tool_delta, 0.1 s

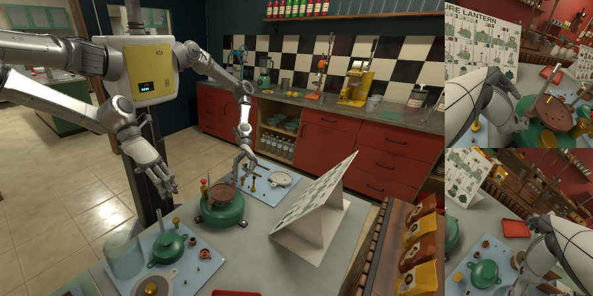R -202 397 501, 0 100 -1, 75 0 -66, 104, tips 6 -35 117, 25 138 116, 6 137 118, -11 136 115. L 73 557 769, -52 64 -57, -74 -1 67, 25, tips 14 -22 134, 17 -80 135, 7 -47 80, -11 -44 71. Base. Camera 700, 0 48 88, 100 0 0

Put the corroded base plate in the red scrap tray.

R545503505501500500500t500504505i500495505m500495505r500495504 L499499500500500500499t500500500i500500500m500500500r500500500 B500500500
